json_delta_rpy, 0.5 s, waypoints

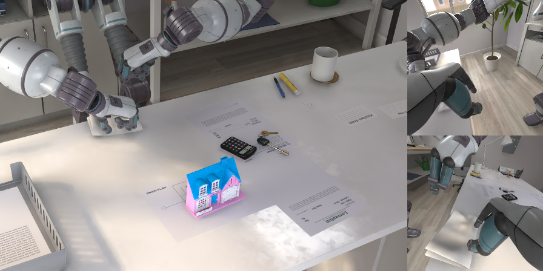R 690 -209 21, -33 10 -94, 23 97 2, 22, tips 22 28 153, 22 88 154, 9 53 90. L 551 -100 90, -36 -2 -93, -1 100 -1, 17, tips 22 -32 153, 23 -84 155, 9 -54 93. Camera 2104 -780 1106, -69 42 -59, 49 87 5

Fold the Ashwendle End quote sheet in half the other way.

{"right": {"position": {"x": -43.0, "y": 20.4, "z": -2.5}, "rotation": {"roll": 0.1, "pitch": 0.3, "yaw": 11.7}, "grip": 0.16, "thumb": {"thumb_x": -0.3, "thumb_y": 2.5, "thumb_z": 0.5}, "index": {"index_x": 0.2, "index_y": -1.7, "index_z": 0.3}, "middle": {"middle_x": 0.0, "middle_y": -0.2, "middle_z": -5.2}}, "left": {"position": {"x": 0.1, "y": -1.0, "z": 0.2}, "rotation": {"roll": -0.1, "pitch": -0.1, "yaw": 0.0}, "grip": 0.15, "thumb": {"thumb_x": 0.1, "thumb_y": 0.1, "thumb_z": 0.0}, "index": {"index_x": 0.2, "index_y": -0.1, "index_z": 0.4}, "middle": {"middle_x": -0.1, "middle_y": -0.1, "middle_z": 0.4}}}
